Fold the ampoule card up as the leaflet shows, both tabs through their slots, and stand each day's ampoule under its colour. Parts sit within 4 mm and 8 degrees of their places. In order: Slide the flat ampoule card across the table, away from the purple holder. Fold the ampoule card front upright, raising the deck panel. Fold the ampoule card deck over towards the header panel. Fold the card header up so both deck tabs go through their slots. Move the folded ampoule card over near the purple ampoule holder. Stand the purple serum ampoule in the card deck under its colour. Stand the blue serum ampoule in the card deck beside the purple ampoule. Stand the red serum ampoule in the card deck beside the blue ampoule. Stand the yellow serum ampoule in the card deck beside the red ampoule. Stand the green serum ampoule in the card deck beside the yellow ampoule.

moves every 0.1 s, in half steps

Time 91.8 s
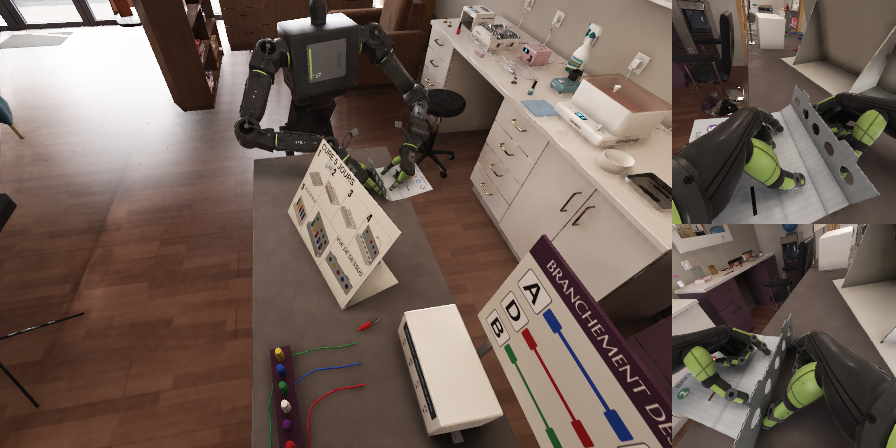C550 R542702478572566520526501403077t512483621i514606624m506544574r490541565l479539559e425661494 L553702478436575484478502598051t517499624i514409625m506456574r490460566l479461560e594676584

R512488500501498494500r500499501l500500501 Lt483494498
R512488500501500494500t505501501i502503499 Li498496500
R514490500501500494500t505502501
R514490500501500494500t505503501 Lt483494499
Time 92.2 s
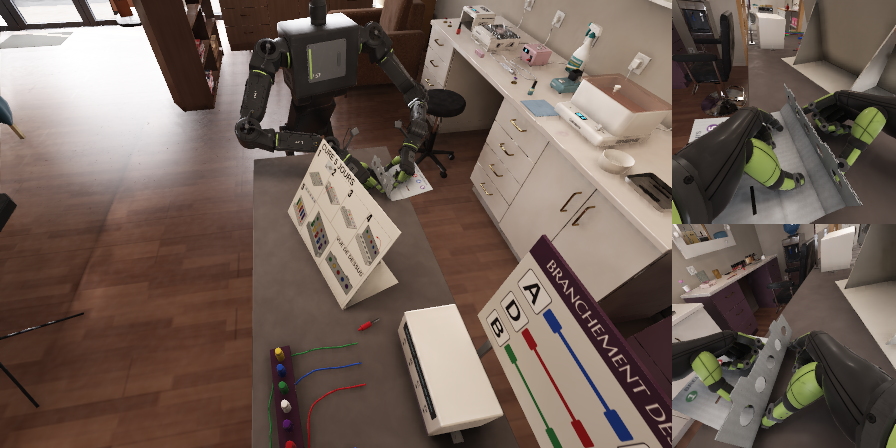C550 R544701478575563521527501404077t514483621i515606623m506544574r490540566l478539559e426661495 L553702478436575484478502597052t517499624i514407625m506456574r490460566l479461560e594676584

R514490500t505504501
R516492500501500496500t505504502 L501532506
R514494498t507505502i502502499 Li498501500
Rt506505502e504496497 Li498502500
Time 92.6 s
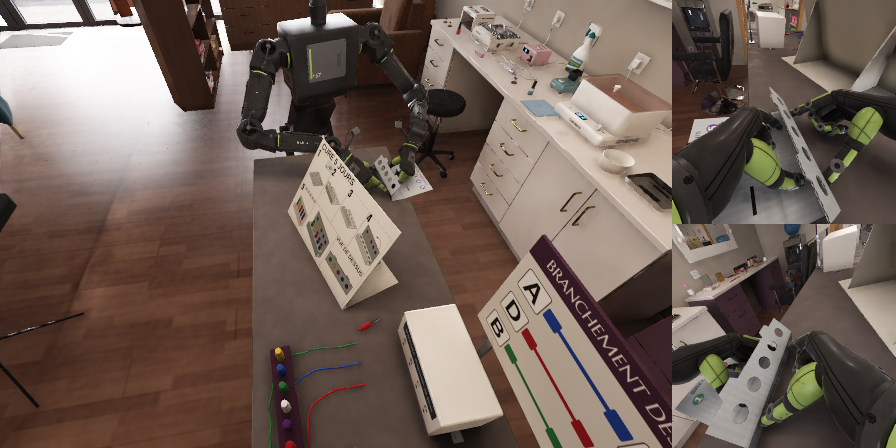C550 R546700478576561522527501404076t516484622i515606624m506544574r490540566l478539559e427662495 L553702478436576484478502598054t517499624i514404625m506456574r490460566l479461560e594676584

Rt504506502i501502499 Li499503500
R504496497500502498500t503506502 Li499504500
Rt502506502 Li499505500
Rt502506502 Li499506500
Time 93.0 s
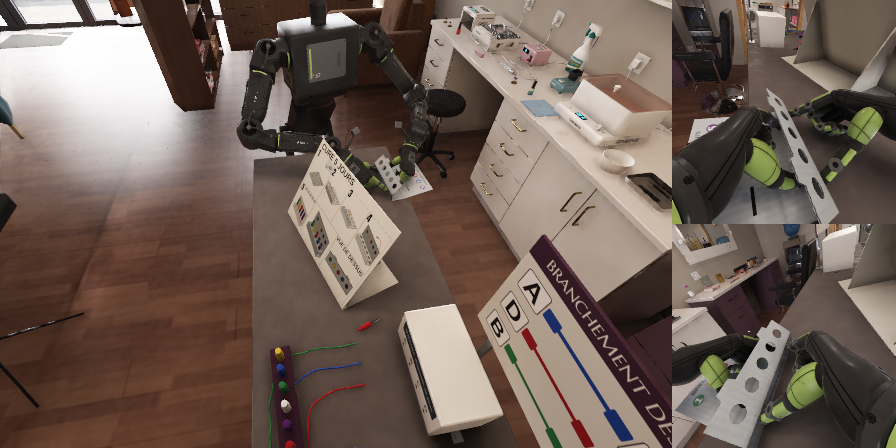C550 R546700478577561521527500404072t516487623i516604624m506544574r490540566l478539559e427662495 L553702478436576485478501598054t517499624i515404625m506456574r490460566l479461560e594676584

Rt502506502 Lt483493499
Ri500504498 Li499507501
Rt502505501i500505498 Li499508501
Rt502505501 Lt483492499i499508501
Li499509501
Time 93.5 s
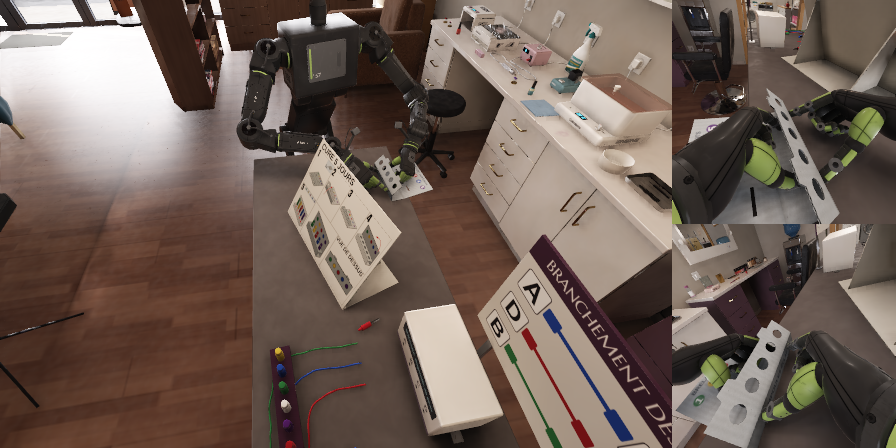C550 R546700478577560522527500404071t515489623i516606624m506544574r490540566l478539559e427662495 L553702478436576485478501597054t517500625i515406625m506456574r490460566l479461560e594676584

R502492498501500494500i500504498 L501532508502502498500i499509501
R499484494504500485500t503505501 L501532508500502500500t484491498
R501482494505502481500t503503500 L501530508500502502500i499507501
R504484497505502479500t503501500i500503499 L501530510500502502500i499507501
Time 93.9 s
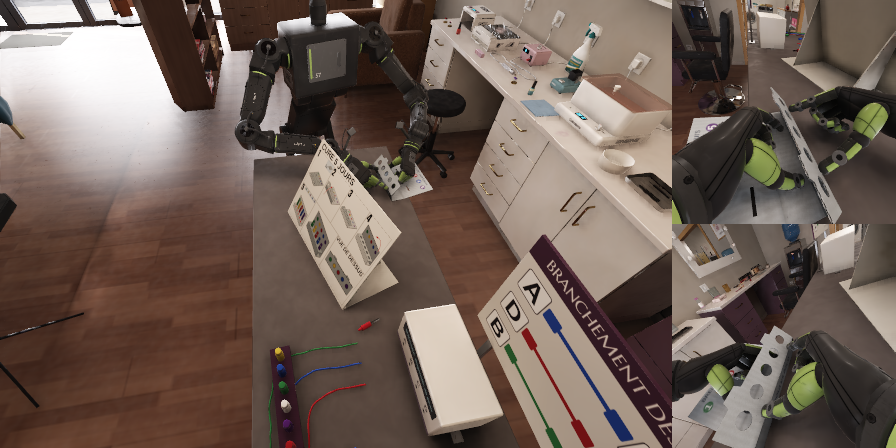C550 R546696477583551523527501404067t517492623i516605624m506544574r490540566l478539559e425664496 L553702478434573484478502597052t517500624i515408625m506456574r490460566l479461560e594676584

R510492501505500479500 L501528510500502502500t484490499
R514496502505500477500t502500500i500501500 L501528508501502504500
R517498504505502477500t502501500i500498501 L501526508501502504500
R517502504505502479500t501501500 L501526508500502502500
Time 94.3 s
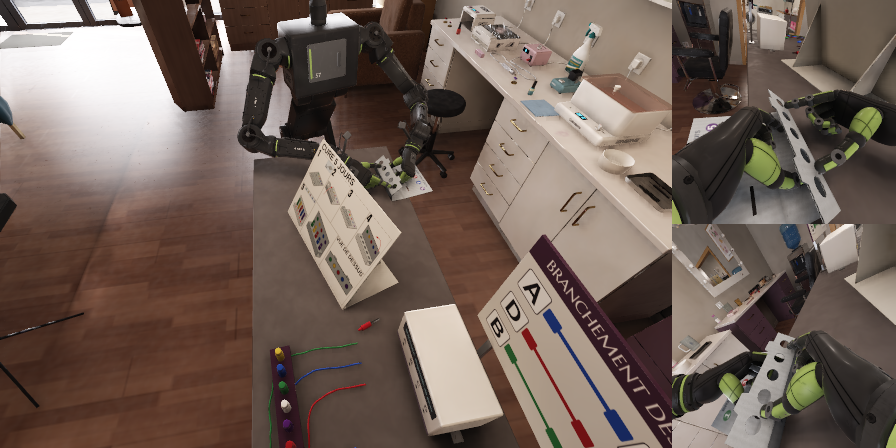C550 R549694478590535525527500404069t518491623i516606624m506544574r490540566l478539559e425672502 L554702478430570483478502598050t517498624i515410626m506456574r490460566l479461560e594676585

R517502504505502481500t500501500 L501526506500502500500t485491499i499505500
R517502504504502483500t499502500
R510504503503500490500 L501524506502502500500
Rt498501500 Li499504500l501500500
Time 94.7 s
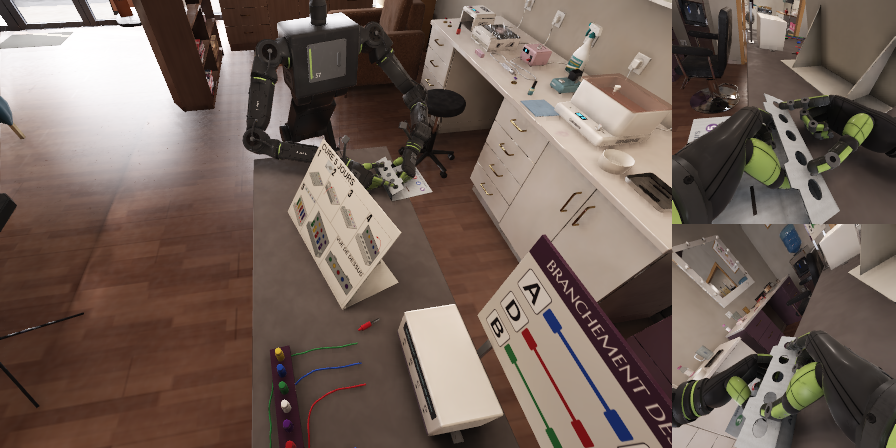C550 R552694478593525526527501404067t518492623i516605624m506544574r490540566l478539559e427679508 L554702478429568483478501598049t516498625i515410626m506456574r490460566l479461560e593677585

Rt497501500i499500500 L499524506i498503500
hold
Rt497501500 Li498502500
R502502500t496501500i499500500 Lt486492499
Lt486493499i498501500
hold
Lt487493499l500500499
Rt496501500 Li498501500
Lt487494499i498500500
Ll500501500
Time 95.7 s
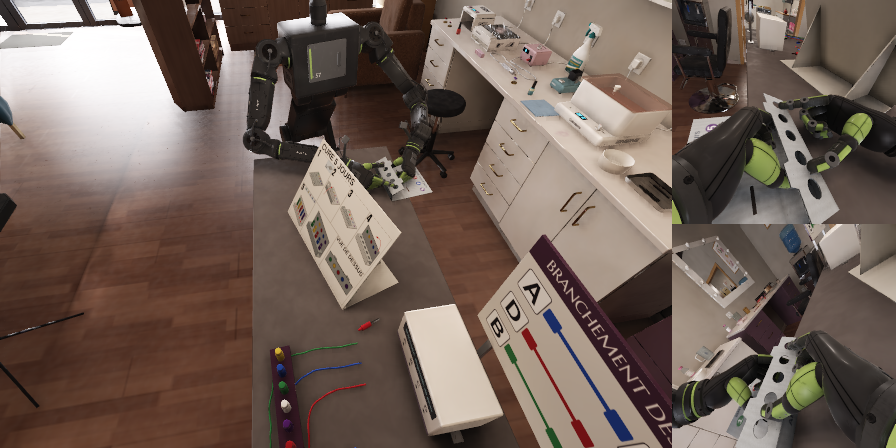C550 R552694478593525526527501404068t517492623i515606624m506544574r490540566l478539559e427679508 L554702478429568483479501598049t516497625i515410626m506456574r490460566l479461559e593677585

Rt496501500 L501524506501500496500t488495499
Li499499499
Rt495501500
Lt488496499i498499499
L499524504l500499501
Rt495502500 Li498499500
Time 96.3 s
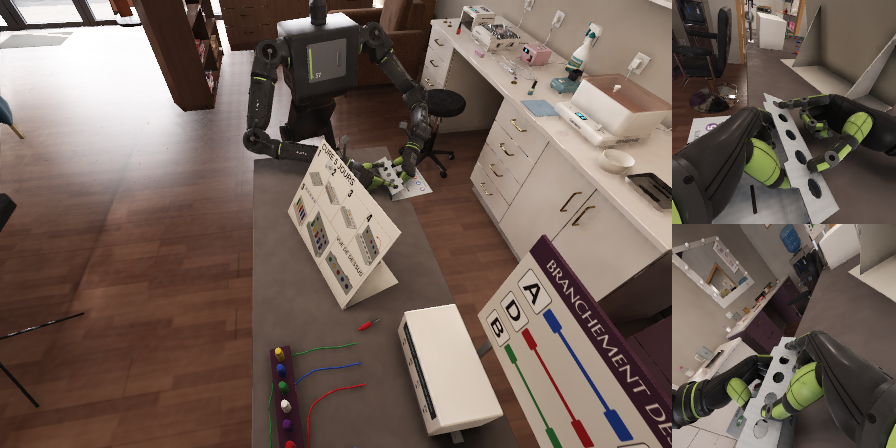C550 R552694478593525526527501404068t517492623i515606624m506544574r490540566l478539559e427679508 L554702479429569484479501598049t517497624i515409625m506456574r490460566l479461559e594677585

Lt488497499
hold
Rt494501500i501500500 Lt489498499
Li498498500
Ll499500500
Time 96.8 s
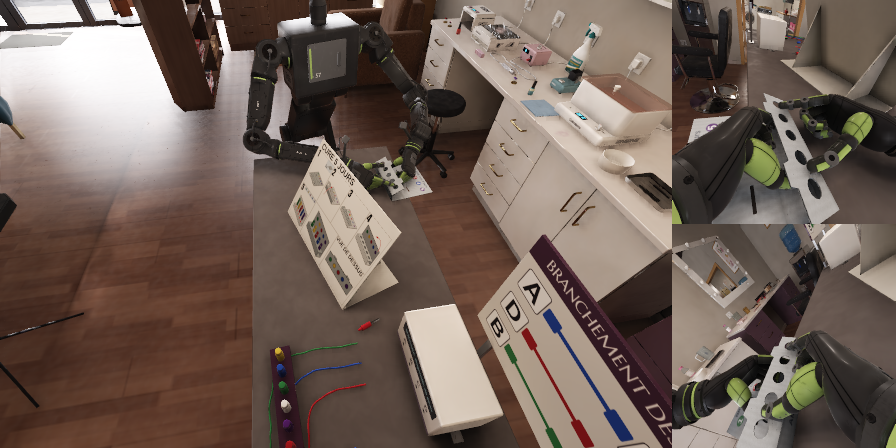C550 R552694478593525526527501404067t517492623i516604624m506544574r490540566l478539559e427679508 L554702479429569483478501598049t516497624i515410626m506456574r490460566l479461560e594677585

Ri500501500 Lt489498499
Li497497499
Lt489499499
Ri499501500
Rt494501500 Lt490499500i498496499l501500500
Lt490500500
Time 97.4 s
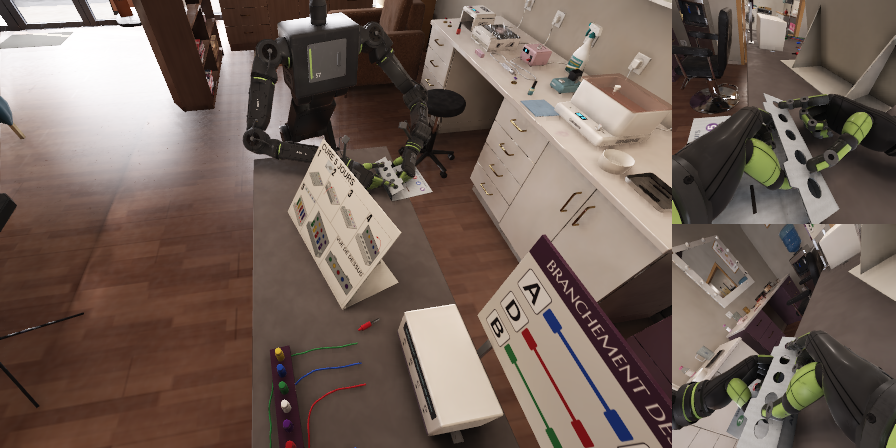C550 R552694478593525526527501404067t516492623i515605624m506544574r490540566l478539559e427678508 L554702479429568483478502598049t517497624i515409625m506456574r490460566l479461560e593677586

Li497496499
Rt493501500
R504506501498502498500t493501499 Lt490501499
R511506504499502496500
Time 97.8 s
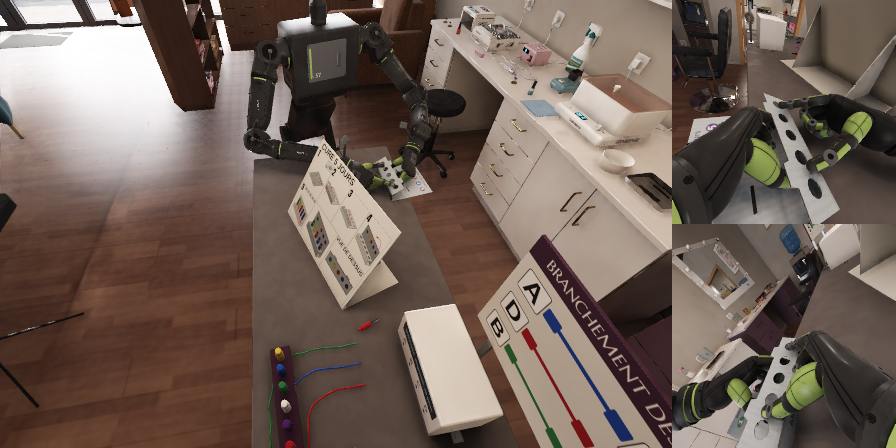C550 R552693478594523526527501404068t516491623i515605624m506544574r490540566l478539559e427679508 L554702479429569483478502598049t517497625i515409625m506456574r490460566l479461560e594677585

R513510506499500496500
R515512506499500496500t493502500 L499524504t491502499i498495499
R513512506t493502500 L503512506501498496500t491504499i498493499
R513512506 L507496507503494495500i498494499
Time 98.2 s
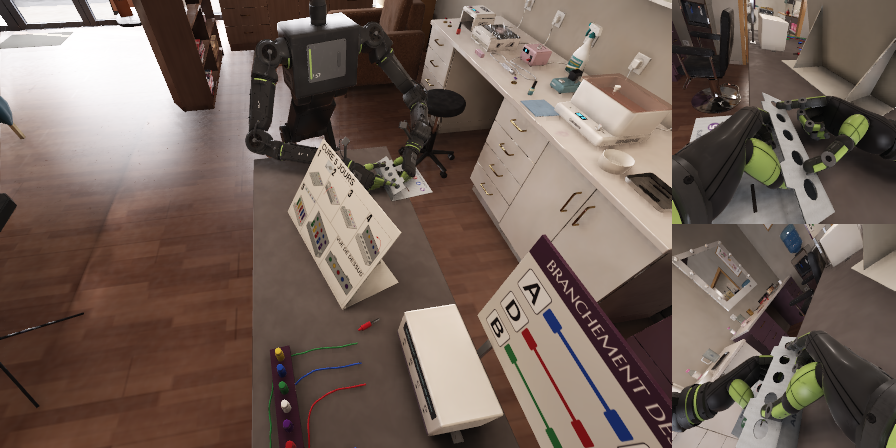C550 R554694479594520527528501404068t517492623i516605624m506544574r490540566l478539559e429681510 L554702479430569482476501597052t516498624i514405625m506456574r490460566l479461560e594677586

R511512506498502500500 L517488506503494493500t491508499i498492499
R509510507498502498500t491503500 L529486506502498488500t493506499i499496500
Rt490503500 L535484507502500486500t496508499i501494500
R503506506500502500500i498502499 L535482507502502486500t501505500i502495500
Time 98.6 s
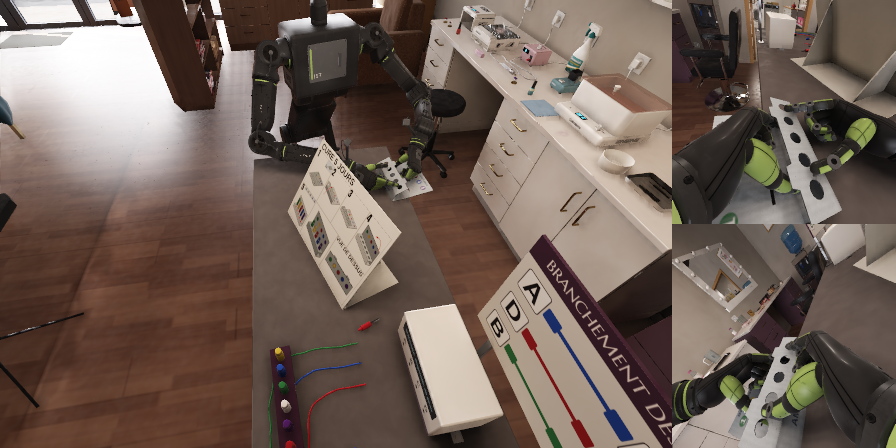C550 R555694479595519527527501404066t515493623i515605624m506544574r490540566l478539559e431683512 L561700480436575483474500597065t508507623i513397624m506456574r490460566l479461560e597674588

L539480506502502486500t505503501i502495499
L548478507502500488500t506501500i502496498
Ri501500500 L558478510503500490500t504501500
Rt498500500 L567478512501500494500t502503500i501499500
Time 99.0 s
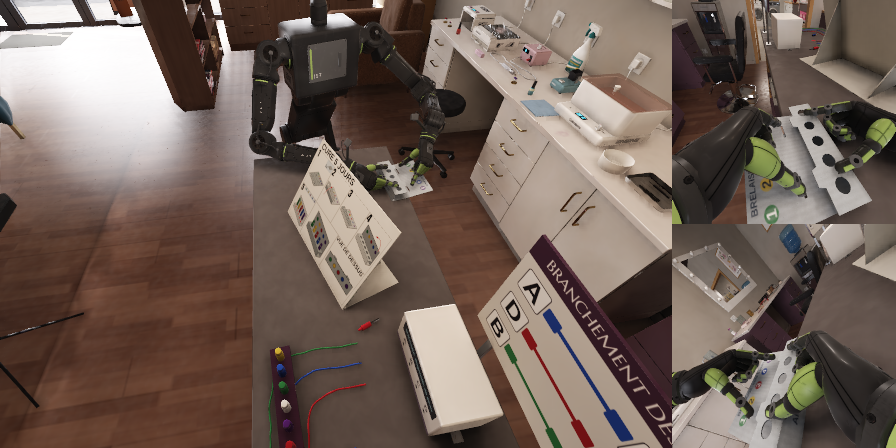C550 R556695480595518526527502404065t511494623i515605624m506544574r490540566l478539559e431683512 L573696482442580484475501597068t514510624i515396624m506456574r490460566l479461560e601669589

Rt499500500 L575482513i501498500
L577490515498500502500
Rt501499499 L571498516499500506500
L563506515499500508500
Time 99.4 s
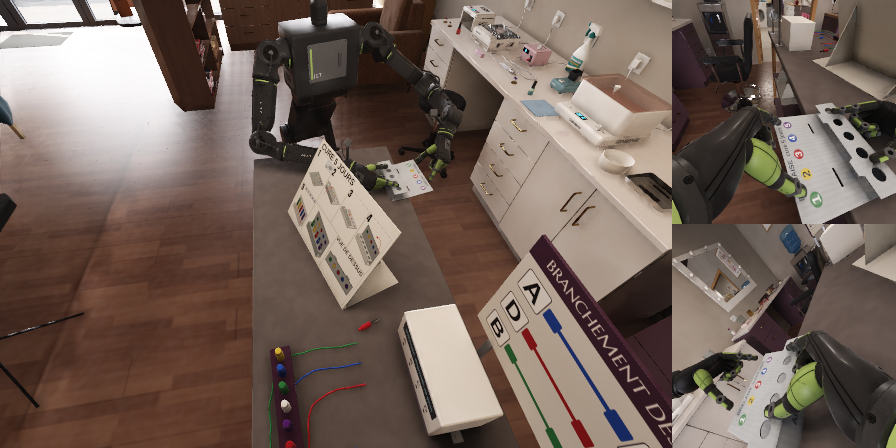C550 R556695480595519526527501404065t513493623i515603625m506544574r490540566l478539559e431683512 L589695485440578484475501597072t515512623i516394624m506456574r490460566l479461560e605666592

R498498500t501500500 L544520512497500508500
L523540507497500508500
Rt500501501 L507542503499500508500
L500530502499500506500
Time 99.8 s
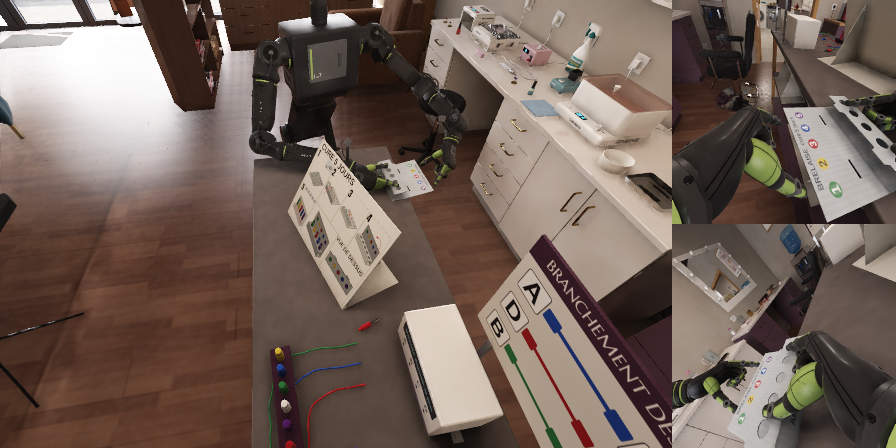C550 R556695480595519526527501404066t515493623i516603625m506544574r490540566l478539559e431683512 L594702487435574483475501597072t515512623i516394623m506456574r490460566l479461560e603668592

Ri499503499 L498516500
Rt500501500i499504499
Rt500499500
Ri499503499
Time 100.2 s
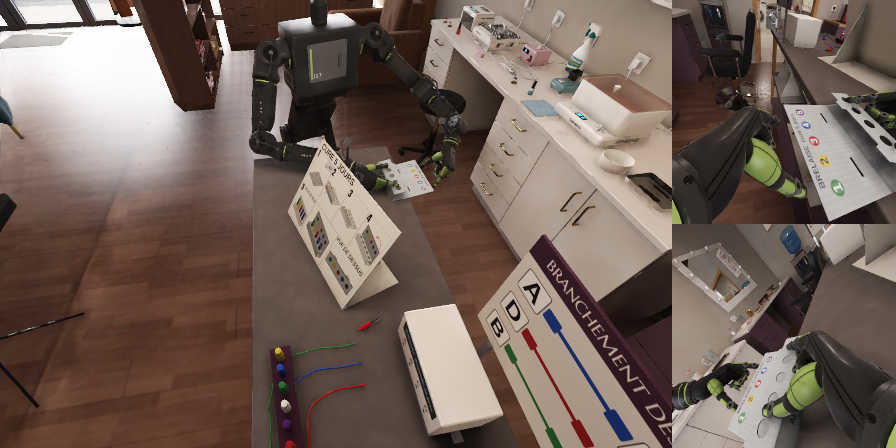C550 R556695480595519526527501404066t515493624i515605624m506544574r490540566l478539559e431683512 L594704486434573482475501597072t515512623i516394623m506456574r490460566l479461560e602670592

hold
hold
hold
L496498503
hold
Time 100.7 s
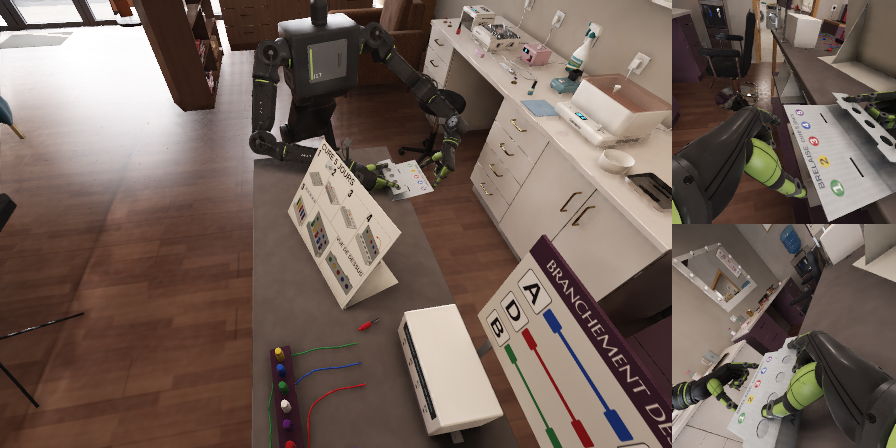C550 R556695479595519526527501404068t516492624i515608623m506544574r490540566l478539559e431683512 L594704486434573482475501597072t515512623i516394623m506456574r490460566l479461560e602670592

Ri500499500
hold
Ri500499500
Ri499498501
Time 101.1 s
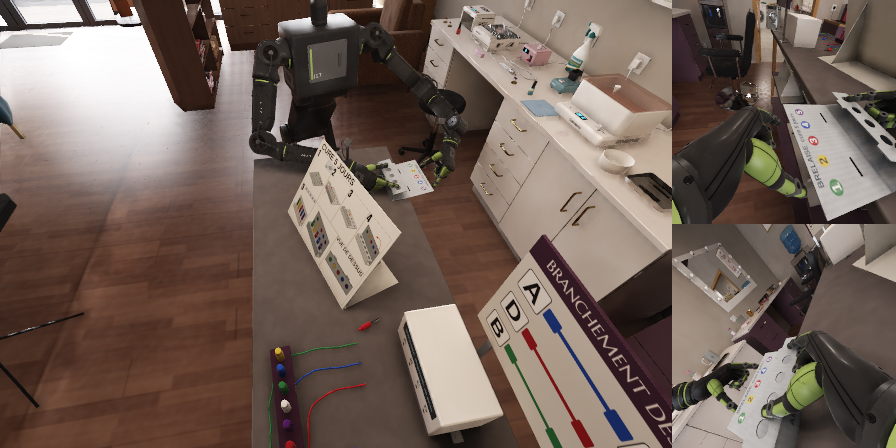C550 R556695479595519526527501404068t516492624i515607623m506544574r490540566l478539559e431683512 L594704487434573482475501597072t515512623i516394623m506456574r490460566l479461560e602670592

hold
Ri500498501
Ri500498501
hold
hold
Ri500498501
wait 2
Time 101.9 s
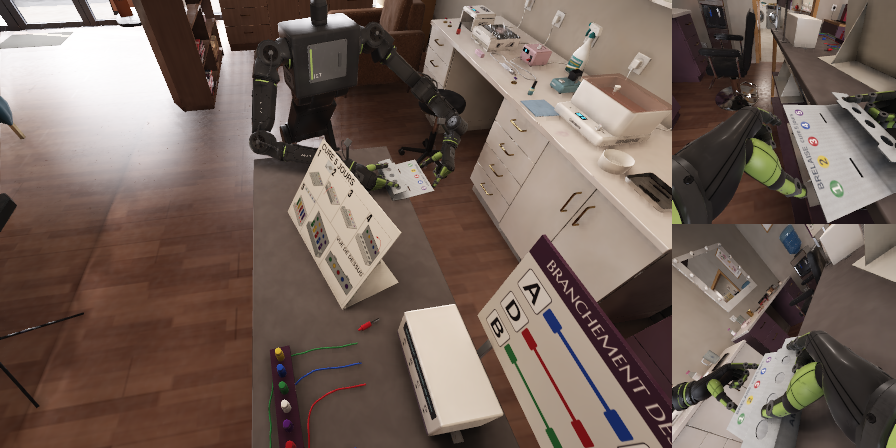C550 R556695479595519526526501404068t516492624i516605624m506544574r490540566l478539559e431684512 L594704487434573482475501597072t515512623i516394623m506456574r490460566l479461560e602670592

Ri499499500
hold
hold
hold
Ri498503499
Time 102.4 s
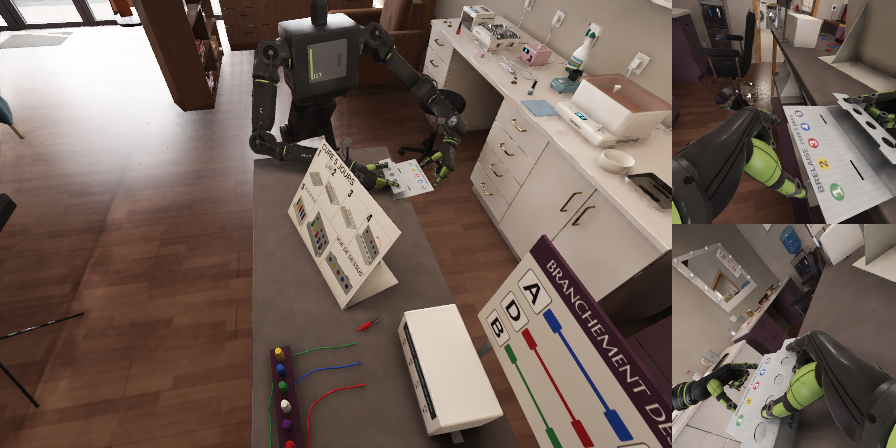C550 R556695479595519526526501404066t516492624i516602625m506544574r490540566l478539559e431684512 L594704487434573482475501597072t515512623i516394623m506456574r490460566l479461560e602670592

hold
Rt498501499i499504498
hold
hold
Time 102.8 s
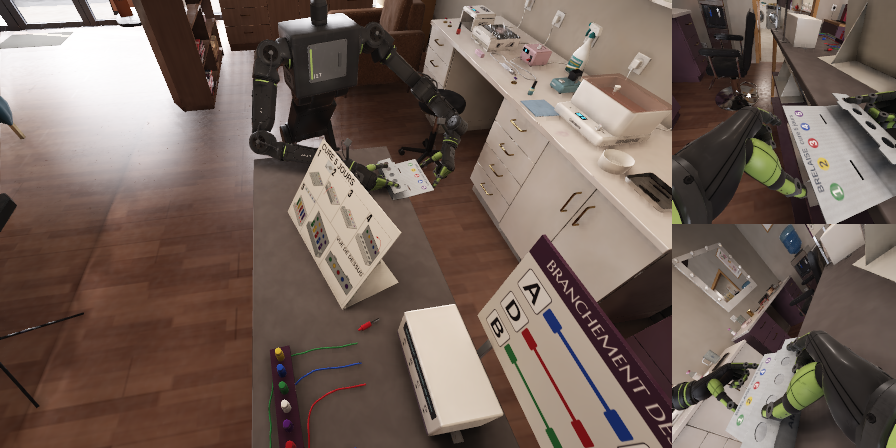C550 R556695480595519526527501404067t516492623i515604624m506544574r490540566l478539559e431684512 L594704487434573482475501597072t515512623i516394623m506456574r490460566l479461560e602670592

L495502493500502500500
Ri499504498 L490506487500506500500
L484506488500506500500
L483500494
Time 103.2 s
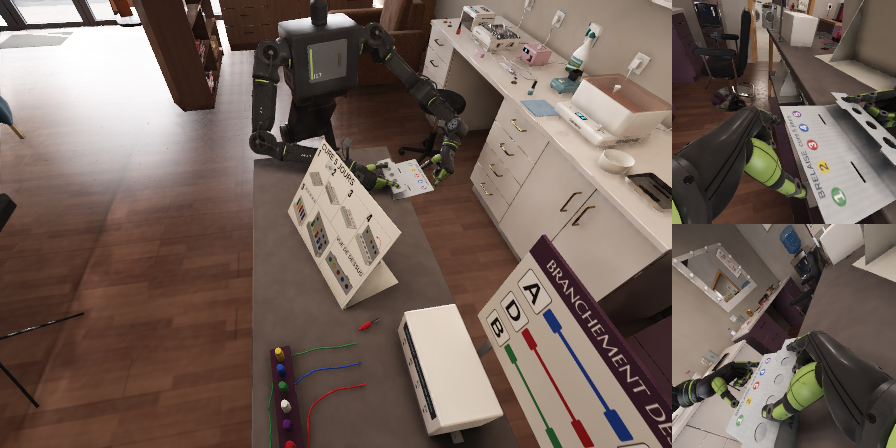C550 R556695479595519526527501404067t516492622i515604624m506544574r490540566l478539559e431684512 L593706484434573485478501598072t515512623i516394623m506456574r490460566l479461560e601670589

Ri500505498 L484484498501502494500e508490499
L488470500502500488500e516480502
R500498502i500505498 L488460498504500483500
R502498502500502500500i500505498 L481458497503500479500
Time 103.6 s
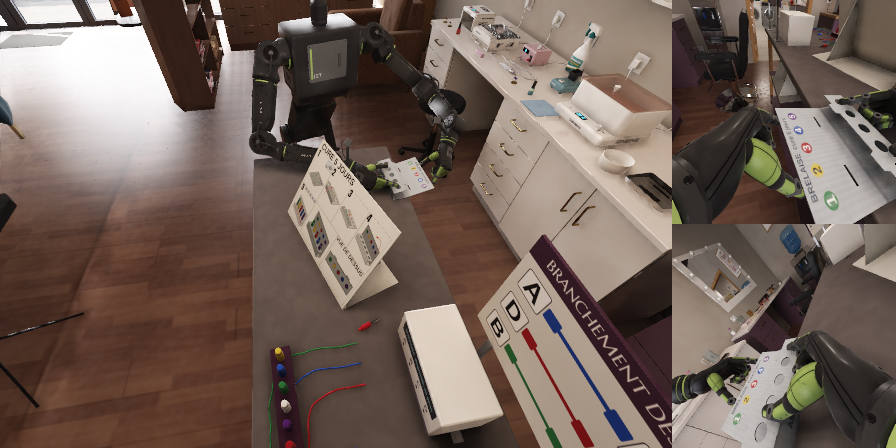C550 R556695480595519526527501404067t516492623i515605624m506544574r490540566l478539559e431684512 L590701484440578486479501598072t515512623i516394623m506456574r490460566l479461560e603667589

R502498502i500502499 L475454496504500475500
R502496502498502500500i501500500 L471456496506500471500
R504496501 L467460495507500467500
R504496501500504500500i500502499 L465466495507500467500t502500500i500501500
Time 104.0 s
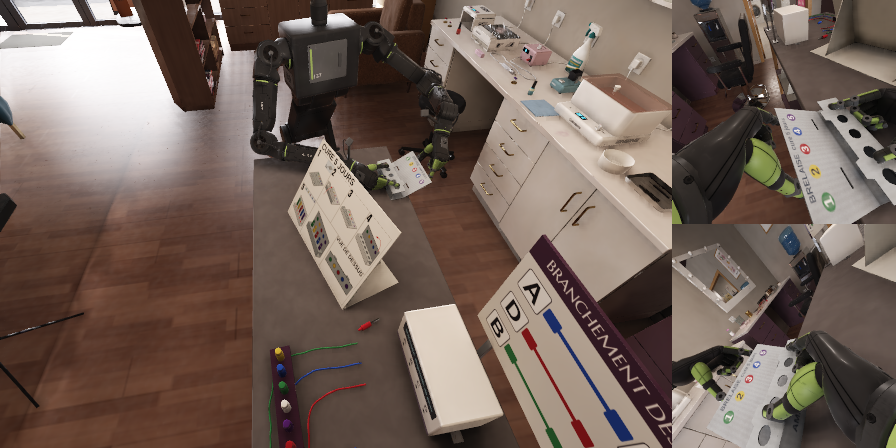C550 R557695480595519525525501403066t515492622i516604624m506544574r490540566l478539559e432684513 L585692483458590490478501598072t514512623i515394623m506456574r490460566l479461560e606661587

R502496502 L461472494507500467500t502500500i500501500
R502498502 L456476492506502469500
R504498501500502500500t501497501i500503499 L454480491504502475500t502500500
Rt501496501 L450486491504500483500
